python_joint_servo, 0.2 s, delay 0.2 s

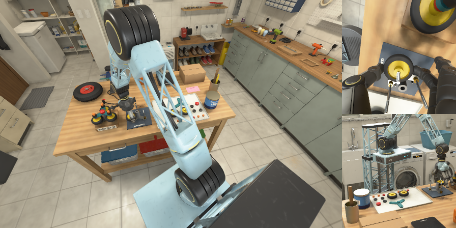R joints -4 36 2 108 -1 36 11, 692 54 955, 0 0 -100, 100 -8 0, 71, tips 0 -49 176, 30 99 175, 0 45 178, -30 99 175. Torso joints 563. Camera 4 160 1711, 54 -37 -76, -56 -83 0
arm.servo_j([-0.062, 0.632, 0.028, 1.884, -0.024, 0.627, 0.186])
arm.gripper.move(0.071)
arm.move_thumb(0.000, -0.049, 0.176)
arm.move_index(0.030, 0.099, 0.175)
arm.move_middle(0.000, 0.045, 0.178)
arm.move_ring(-0.030, 0.099, 0.175)
torso.move(0.563)

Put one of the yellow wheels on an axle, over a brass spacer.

arm.servo_j([-0.063, 0.651, 0.027, 1.887, -0.025, 0.602, 0.186])
arm.gripper.move(0.054)
arm.move_thumb(0.000, -0.045, 0.176)
arm.move_index(0.030, 0.098, 0.175)
arm.move_middle(0.000, 0.039, 0.178)
arm.move_ring(-0.030, 0.098, 0.175)
